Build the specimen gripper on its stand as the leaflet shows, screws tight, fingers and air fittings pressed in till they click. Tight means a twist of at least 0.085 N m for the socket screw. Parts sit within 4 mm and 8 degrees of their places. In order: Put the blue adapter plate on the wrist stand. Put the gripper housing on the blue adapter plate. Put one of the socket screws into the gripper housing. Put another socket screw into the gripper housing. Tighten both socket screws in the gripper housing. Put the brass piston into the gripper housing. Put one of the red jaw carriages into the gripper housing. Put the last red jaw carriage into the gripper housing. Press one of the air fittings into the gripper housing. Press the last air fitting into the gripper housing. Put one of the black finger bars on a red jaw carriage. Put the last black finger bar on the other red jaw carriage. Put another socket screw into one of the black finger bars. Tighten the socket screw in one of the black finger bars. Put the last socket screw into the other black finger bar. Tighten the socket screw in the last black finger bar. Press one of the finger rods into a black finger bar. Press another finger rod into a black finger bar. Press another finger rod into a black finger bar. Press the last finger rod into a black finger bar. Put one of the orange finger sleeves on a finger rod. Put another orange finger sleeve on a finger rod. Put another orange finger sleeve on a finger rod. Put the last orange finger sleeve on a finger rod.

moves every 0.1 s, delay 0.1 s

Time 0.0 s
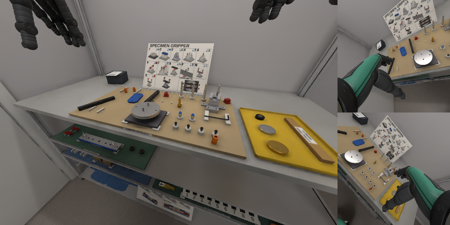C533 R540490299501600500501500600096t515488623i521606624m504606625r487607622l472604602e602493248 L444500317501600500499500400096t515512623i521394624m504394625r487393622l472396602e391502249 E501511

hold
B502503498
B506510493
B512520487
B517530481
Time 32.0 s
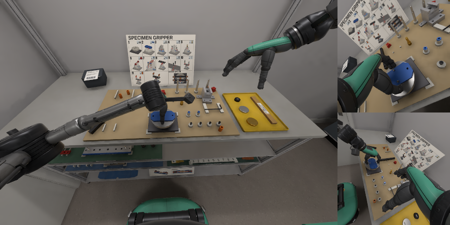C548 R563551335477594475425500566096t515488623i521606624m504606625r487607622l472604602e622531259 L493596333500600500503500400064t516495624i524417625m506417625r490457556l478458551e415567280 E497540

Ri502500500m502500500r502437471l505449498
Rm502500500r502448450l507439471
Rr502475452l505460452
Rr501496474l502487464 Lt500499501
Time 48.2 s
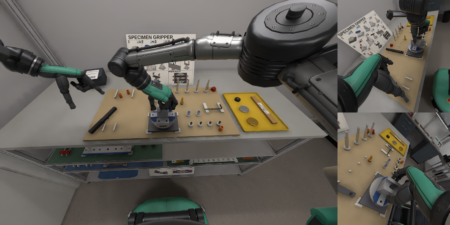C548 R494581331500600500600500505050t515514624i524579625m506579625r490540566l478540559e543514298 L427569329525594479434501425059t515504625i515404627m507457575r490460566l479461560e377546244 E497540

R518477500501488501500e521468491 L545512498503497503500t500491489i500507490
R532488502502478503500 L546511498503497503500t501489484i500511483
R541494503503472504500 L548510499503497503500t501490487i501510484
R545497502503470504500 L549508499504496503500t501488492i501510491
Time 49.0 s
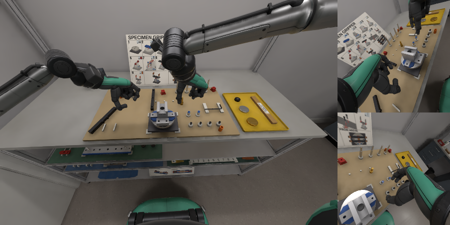C548 R520571332490599503577506563050t515514624i524579625m506579625r490540566l478540559e582499288 L466577329518598489442501419016t517475607i517431608m507457575r490460566l479461560e385554258 E497540

R545499501503470504500 L549502499504496504500i500504500
R545499501504470504500 L549502498503496504500t499505500i500502499m500500499
R545499502504470504500 L548501498503496503500t500502499i501505498m500500497r500500498l500500498
R545499502503470504500 L548501499503497503500t500498500i500501500m499500500r500500501l500500499
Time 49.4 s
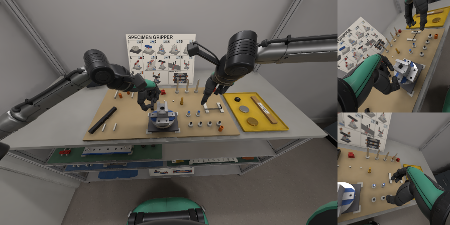C548 R539570333482598502541506591050t515514624i524579625m506579625r490540566l478540559e612509269 L486578328512599494446502416009t517471607i518438608m507457574r490460566l479461560e397558272 E497540

R545499502503470504500 L548502499503497504500i500499501r500500501l500500501
R545499502503470504500 L548502499504496504500t500499500i500499501r500500501l500500501
R545498503502470504500 L548502499504496503500t500499499i500502499m500499499r500500499l500500499
R545497503500470504500 L547504499503497503500t500499500i500499500m500499500r500500499l501500500e544495519
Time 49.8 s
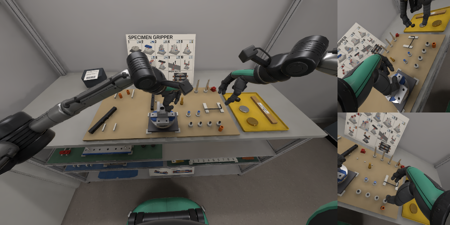C548 R557570334476597497496502600050t515514624i524579625m506579625r490540566l478540559e626526247 L507579328507600499450502413007t517470606i518438608m506457574r490460566l479461560e415559284 E497540

R545497503499470504500 L540513499503497503500
R544496504498469504500 L531523500503497502500m500500501r500500501l500500501
R541495504498470504500 L517534500501499501500
R537494503498472504500 L505538500
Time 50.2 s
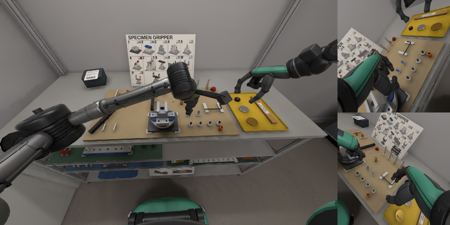C548 R576568335474595485454501589050t515514624i524579625m506579625r490540566l478540559e627530243 L524585329502600503454504411007t517469606i518438608m506456574r490460566l479461559e431559289 E497540

R529496502499477503500 L500532500
R520497502500484502500 L499522499
R510498501500492501500 L499511499
hold
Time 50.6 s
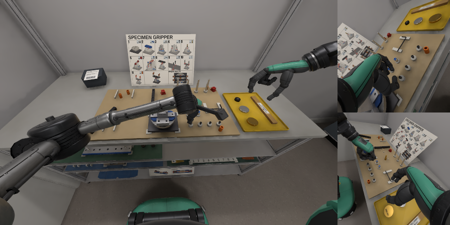C548 R590566336476594476427499568050t515514624i524579625m506579625r490540566l478540559e625526251 L526598328502600503454503411007t517469606i518437608m506456574r490460566l479461560e432565287 E497540

hold
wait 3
R500500500
L499499500
hold
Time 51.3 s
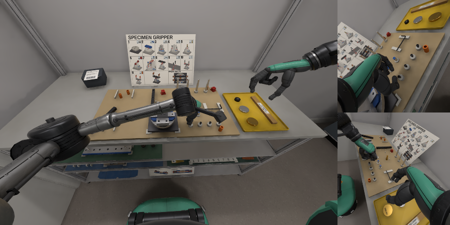C548 R591566336476594475426499567050t515514624i524579625m506579625r490540566l478540559e625525252 L526599328502600503454504411007t517469606i518437608m506456574r490460566l479461560e431566286 E497540

L500499500
hold
L500501500
L499508500
L498516499
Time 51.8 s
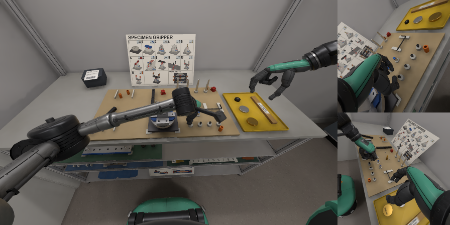C548 R591566337476594475426499567050t515514624i524579625m506579625r490540566l478540559e625525252 L526599329502600503454504411007t517469606i518437608m506456574r490460566l479461560e431566286 E497540

L499518499e498504498
L500515500
L500508500501500501500
hold
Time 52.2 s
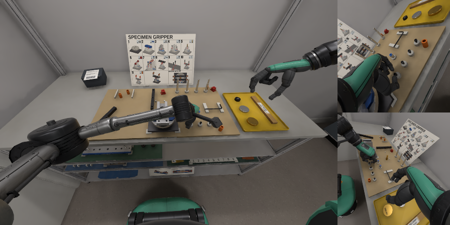C548 R591566336476594475426499567050t515514624i524579625m506579625r490540566l478540559e625525252 L525606328502600503454503411007t517469606i518437608m506456574r490460566l479461560e430567285 E497540

L500499500500500500500
Lt500497500i500503500
L500500500t500495500i500505500
Li500505500
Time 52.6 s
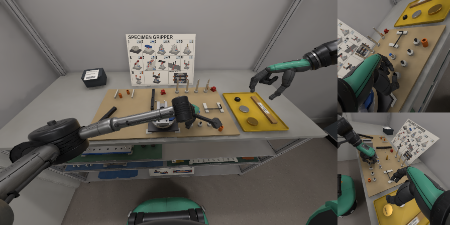C548 R591566336476594475426499567050t515514624i524579625m506579625r490540566l478540559e625525252 L525606328501600503454504411005t517467606i518439608m506456574r490460566l479461560e431567285 E497540

Li500505500
Li501505500
Lt500499500i501505500
Lt500501499i500501499r500500499
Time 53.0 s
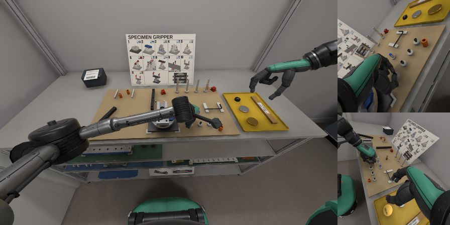C548 R591566336476594475426499567050t515514624i524579625m506579625r490540566l478540559e625525252 L525606328501600503454504411000t517464607i519444608m506456574r490460566l479461560e431567285 E497540

R500500500 Lt501498497i500502497m500500498r500500497l500500498
Lt501496497i501503497m500500497l501500497
Lt500498499i500502499m500500497r500500497
Lt500496499i500504499m500500497r500500497l501499497
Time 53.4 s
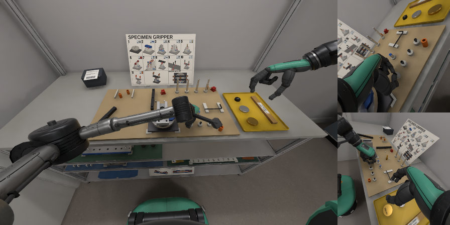C548 R591566336476594475426499567050t515514624i524579625m506579625r490540566l478540559e625525252 L525606328501600503454504411000t518464605i519445607m506456572r490460564l479461558e431567285 E497540

Lm500500497r500500497
Lt501495498i501505498m500500497r500500497l500500498
Lm500500497r500500497l500500498
L499497500m500500497l500500498
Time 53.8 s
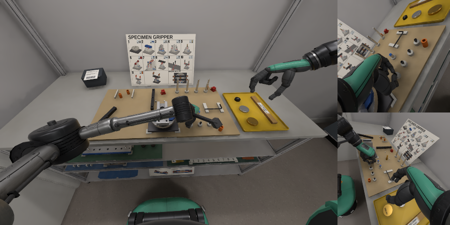C548 R591566336476594475426499567050t515514624i524579625m506579625r490540566l478540559e625525252 L525606328501600503454504411000t518464606i519445608m506456568r490460560l479460555e431567285 E497540

L499493500m500500497r500499497l500499498
L500490500
L500489499m500499497l500499498
L500488499r499499499
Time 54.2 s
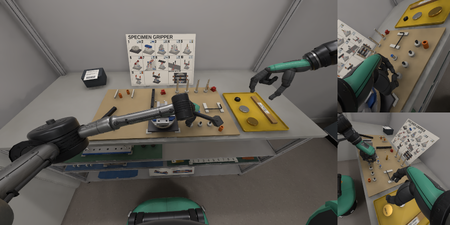C548 R591566336476594475426499567050t515514624i524579625m506579625r490540566l478540559e625525252 L525603328501600503454504411000t518464606i519445608m506456565r490459557l479459552e431567286 E497540

L500488500
L500492500
Lr500498499l500499500
L500499500
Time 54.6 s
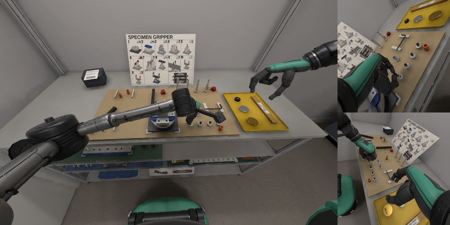C548 R591566336476594475426499567050t515514624i524579625m506579625r490540566l478540559e625525252 L525600328501600503454504411000t518464606i519445608m506455563r490458556l478459551e431565287 E497540

hold
L499498500500499500500
L495489500500498500500
L490478501500497500500
L483465501500494501500
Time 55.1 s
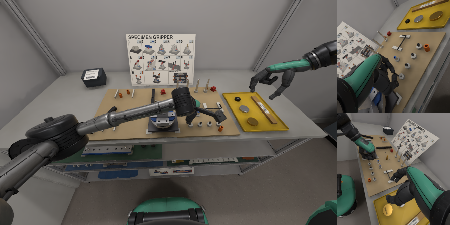C548 R591566336476594475426499567050t515514624i524579625m506579625r490540566l478540559e625525252 L524598328501600503455504411000t518464606i519445608m506455563r490457556l478458551e430565287 E497540

L478456502500492501500e491480506
L472454503500491501500
L466458503500490501500
L457470504499486502500
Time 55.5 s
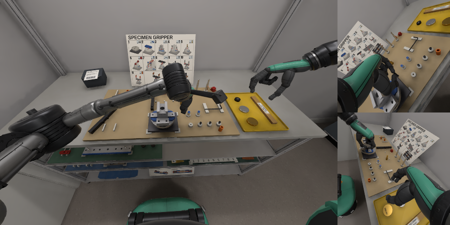C548 R591566337476594475426499567050t515514624i524579625m506579625r490540566l478540559e625525252 L515581329500600504465504406000t518464606i519445608m506455563r490457556l478458551e426558289 E497540

L449483505499482503500
L445493505500480503500e472494490
L446501505500481502500e471497487
L458516504499485502500e475504486
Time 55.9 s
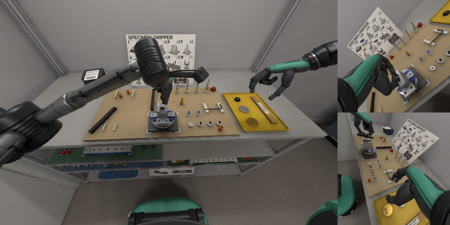C548 R591567337476594475426499567050t515514624i524579625m506579625r490540566l478540559e625525252 L495572331497600503489503401000t518464606i519445608m506455563r490457556l478458551e416554286 E497540

L472531503499490502500
L486533502500495501500
L495526501500498501500
L499515500
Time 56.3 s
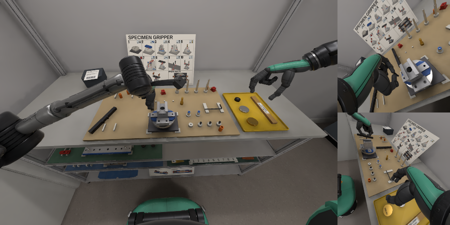C548 R591566337476594475426499567050t515514624i524579625m506579625r490540566l478540559e625525252 L482582332495600502505502400000t518464606i519445608m506455563r490457556l478458551e407558280 E497540

hold
hold
hold
L501504499
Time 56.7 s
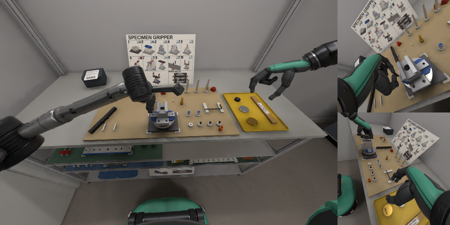C548 R591566337476594475426499567050t515514624i524579625m506579625r490540566l478540559e625525252 L481586332494600502505502400000t518464606i519445608m506455563r490457556l478458551e407559279 E497540

L501508499
L501510499
L500508499
L500505499
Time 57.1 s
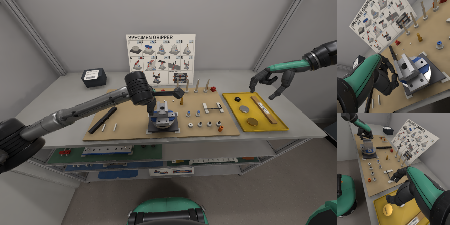C548 R591566337476594475426499567050t515514624i524579625m506579625r490540566l478540559e625525252 L482589332494600502505502400000t518464606i519445608m506455563r490457556l478458551e407560279 E497540

hold
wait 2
L500500500
L500502500
hold
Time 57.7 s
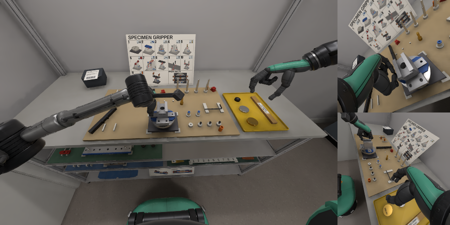C548 R591566337476594475426499567050t515514624i524579625m506579625r490540566l478540559e625525252 L482590332494600502505502400000t518464606i519445608m506455563r490457556l478458551e407561278 E497540

L500502500
L500502500
L500502500
L500502500
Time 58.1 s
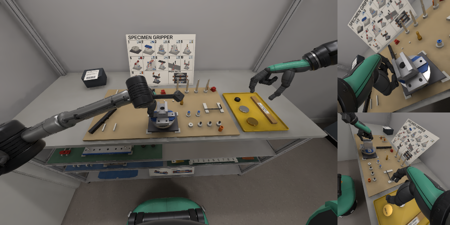C548 R591566337476594475426499567050t515514624i524579625m506579625r490540566l478540559e625525252 L482591332494600502505502400000t518464606i519445608m506455563r490457556l478458551e407561278 E497540

L500503500
L500504499500500499500
L500505499
L500505500
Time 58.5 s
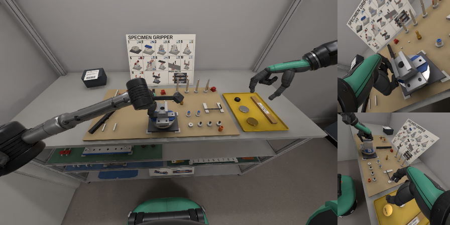C548 R591566337476594475426499567050t515514624i524579625m506579625r490540566l478540559e625525252 L482593332495600502505502400000t518464606i519445608m506455563r490457556l478458551e407562278 E497540

L500504500
L500503500
hold
L500500500
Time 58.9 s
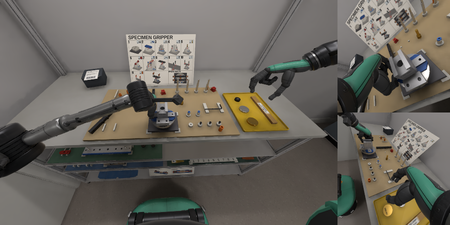C548 R591566337476594475426499567050t515514624i524579625m506579625r490540566l478540559e625525252 L482595332495600502505502400000t518464606i519445608m506455563r490457556l478458551e407563277 E497540

Lt501496499
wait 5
Lt500498499i500502499
Lt500501500i500499500
hold
Lt500502500i500498500
Lt500503500i500497500
Lt500504500i499494500m500501502r500501502l500501501
Lt500502500m500501506r500502504l501502503
Lm500502507r500503505l501502506
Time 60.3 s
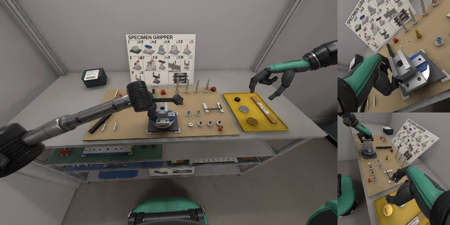C548 R591566337476594475426499567050t515514624i524579625m506579625r490540566l478540559e625525252 L482595332495600502505502400004t518467606i519441608m506455563r490457556l478458551e406563277 E497540

Lm500501507r500501506l500500504
Lm500500505l500500502
Lm500500502r500500504l500500502
Lm500499502r500500502
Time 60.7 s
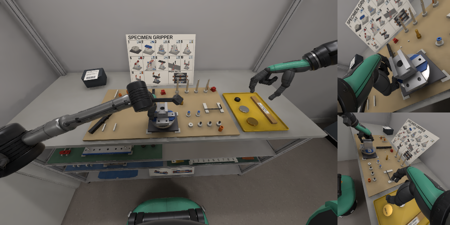C548 R591566337476594475426499567050t515514624i524579625m506579625r490540566l478540559e625525252 L482595332495600502505502400006t518468606i518438608m506457572r490459563l478460556e406563277 E497540

Lr500500502
Rt500499500i500502500m500499499 Lm500499502r500500501l501500501
Rt500493501i498509501m499486493
Rt500484501i495518501m499471477
Rt500478499i494520499m500468460 Ll500501501
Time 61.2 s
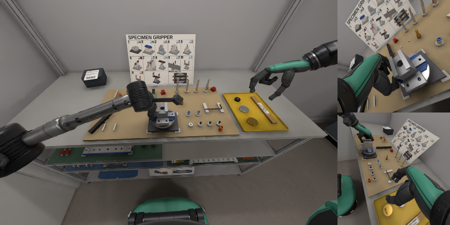C548 R591566337476594475426499567051t515512625i523582626m506575623r490540566l478540559e625525252 L482595332495600502505502400006t518468606i518438608m506456574r490460566l479460559e406563277 E497540

Rt500481498i494516497m501482462
Rm501494475
hold
Rm500499495
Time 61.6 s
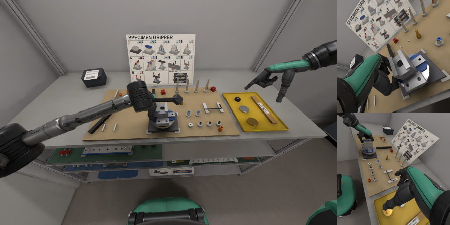C548 R591566337476594475426499567070t515489623i516605624m506544579r490540566l478540559e625525252 L482595332495600502505502400006t518468606i518438608m506456574r490460566l479461559e406563277 E497540

Rt500502501i499500500m500500498
R498501499t500511502i499494502 L499493499
R496502499501501499500t500515501i500489502 L497484499500501500500
R493504498i500488501 L485479499500506497500
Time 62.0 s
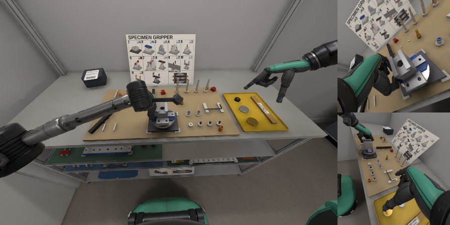C548 R590567336476594475426499567068t515491624i515604624m506544574r490540566l478540559e625525252 L481594332495600502505502400006t518468606i518438608m506456574r490460566l478461559e406563277 E497540

R490506498502502499500i500489497 L467480499499512494500
R486508497503502498500i500491491 L454482497498517492500
R484509496503503497500t500500497i501489484 L448482496498519490500
R482510496503503497500t500505493i501489485 L447481497497520490500
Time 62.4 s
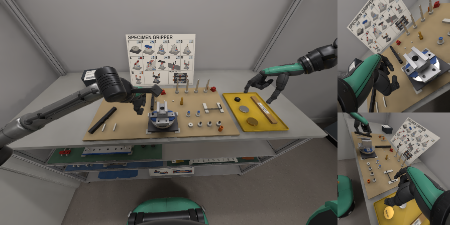C548 R586569336477595478427498569046t515504625i515587622m506544574r490540566l478540559e625527249 L470585331502600501489501401006t518468606i518438608m506456574r490460566l478461559e392558267 E497540

R482512495504503497500t501511485i501490491 L448481498496520490500
R481513496504504497500t500510484i501490497 L448481499496520490500
R480513496504504497500t500510489i501489500 L447481499495520490500
R480513496504503497500t501510495i501489500 L448481499495519491500
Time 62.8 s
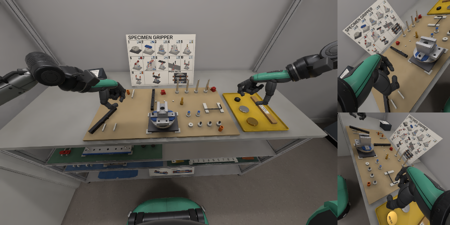C548 R578575334481597484431498572029t516515611i517573608m506544574r490540566l478540559e627529246 L448577330516599494461500408006t518468606i518438608m506456574r490460566l478461559e377547247 E497540

R480513496504503497500t502510498i501495500 L450482499494519492500
R481513496503504497500t501510500i500497500 L458485499495516493500e500496502
R481514496503504497500 L470488499496512494500
R481514496504504497500t500502501l501499500 L482493499497507497500
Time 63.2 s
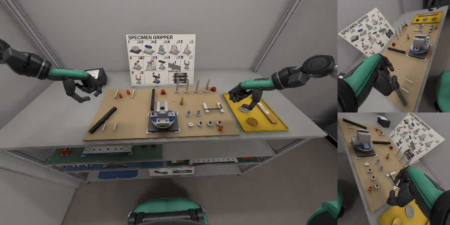C548 R570580333485598490435498576012t517526606i518564608m506544574r490540566l478540559e627530244 L428569329524595482438501422006t518468606i518438608m506456574r490460566l478461559e376544243 E497540

R480513495504503497500t500500498i501493497m500500499r500500499l501500499 L493498500
R480512495504503496500t500499500i500499500m500499500r500500501l501500500
R480513496503503496500t500501499i500499500m500500501r500500501
R480513496503504497500t501508498i501495498m500500498r500500498l500500499
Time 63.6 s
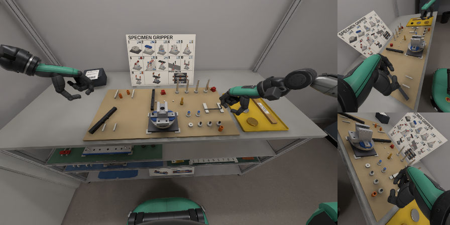C548 R562587331490599496439497579007t517529606i518560607m506543574r490540566l479539559e627531244 L423568329526594478433501426006t518468606i518438608m506456574r490460566l478461559e376544244 E497540

R480513496504504497500t501502500i500501500m500501500r499500500l500500501
R481512496504503497500t500501501r500500501
R482511496503503497500r500500501
R486510497502502497500
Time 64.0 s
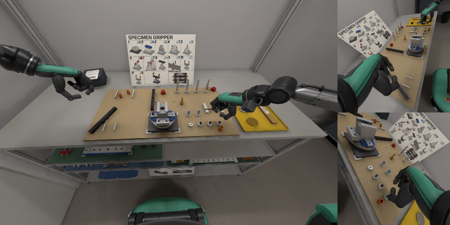C548 R553592330494600501443496582004t518532606i518560607m506544574r490540566l479539560e626530248 L423568329526594478433501426006t518468606i518438608m506456574r490460566l478461559e376544244 E497540

R491510498502502498500
R495509499
R498507499
R500504500
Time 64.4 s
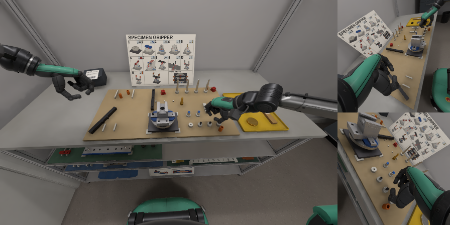C548 R549597329497600503445496584005t517532607i518562607m506544574r490540566l479539560e625530252 L423568329526594478433501426006t518468606i518438608m506456574r490460566l478461559e376544244 E497540

hold
hold
R500501499
R500508499
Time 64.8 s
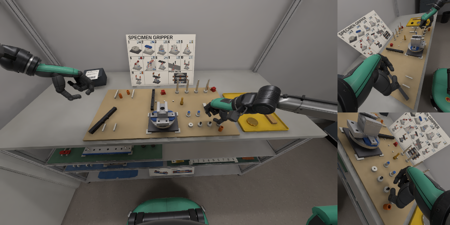C548 R549598329497600504445496584005t517532607i518562607m506544574r490540566l479539560e625530252 L423568329526594478433501426006t518468606i518438608m506456574r490460566l478461559e376544244 E497540

R500516499
R500518500
R500515500
R500508499
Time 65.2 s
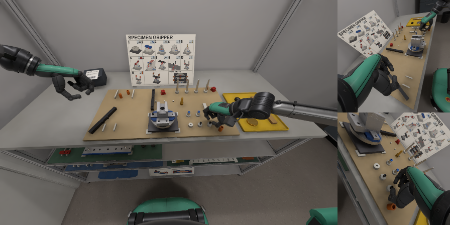C548 R549604329497600503445496584005t517532607i518562607m506544574r490540566l479539560e624531253 L423568329526594478433501426006t518468606i518438608m506456574r490460566l478461559e376544244 E497540

hold
hold
Rt500503500i500498501
Rt500505500i500496501
Ri500495500
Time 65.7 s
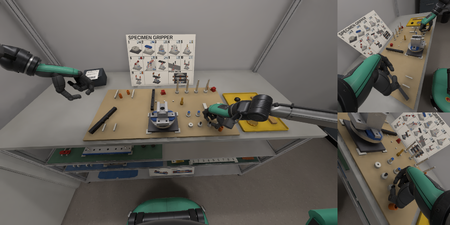C548 R549606328497600503445496584005t517533607i518561608m506544574r490540566l479539560e624532254 L423568329526594478433501426006t518468606i518438608m506456574r490460566l478461559e376544244 E497540

Ri501494500
Ri501494500
Rt500499499i500498499l500500499
Rt501502497i501497497m500500497r500500497l500500497
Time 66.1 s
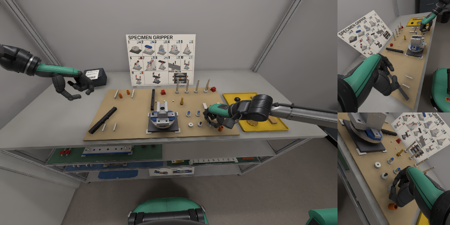C548 R549605329497600504445496584000t517536607i519556609m506544574r490540566l479539560e624532254 L423568329526594478433501426006t518468606i518438608m506456574r490460566l478461559e376544244 E497540

Rt501504496i501497496
Rm500500497r500500497l501500497
R500500500t500506498i500495498m500500497r500500497l501501498
Rm500500497r500500497l501501498
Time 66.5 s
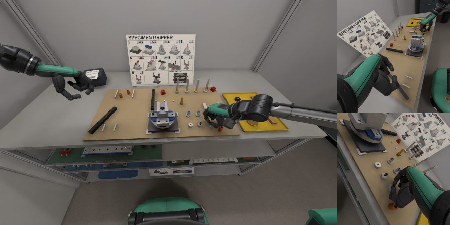C548 R549606328497600503445496584000t518536605i519556607m506544571r490540563l479539557e624532254 L423568329526594478433501426006t518468606i518438608m506456574r490460566l478461559e376544244 E497540

Rm500500497r500500497l500500498
Rt501505498m500500497r500500497l500500498
R500499500
R500496500m500500497r500501497l500501498
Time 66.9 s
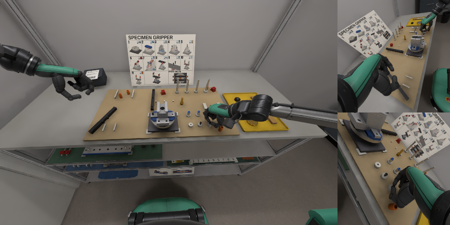C548 R549606329497600503445496584000t517536606i519556608m506544567r490540560l479540554e624532254 L423568329526594478433501426006t518468606i518438608m506456574r490460566l478461559e376544244 E497540

R500492501
R500490500m500500497l500501498
R500490500
R500489500m500501499r499501499
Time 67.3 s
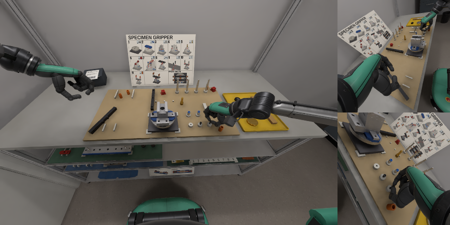C548 R549603329497600504445495584000t517536606i519556608m506544564r490541557l478541552e625531253 L423568329526594478433501426006t518468606i518438608m506456574r490460566l478461559e376544244 E497540

R500488500
R500492500
Ri501495497r500502499
hold
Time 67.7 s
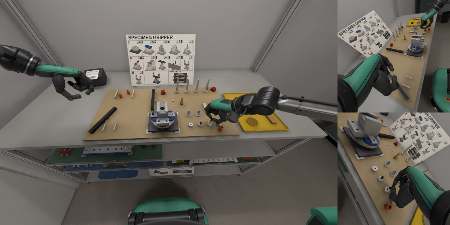C548 R549599329497600504445495584000t517536606i519556608m506545563r490541556l478542551e625531252 L423568329526594478433501426006t518468606i518438608m506456574r490460566l478461559e376544244 E497540

hold
R492496500500503500500
R482493501500506500500
R471489502501510499500
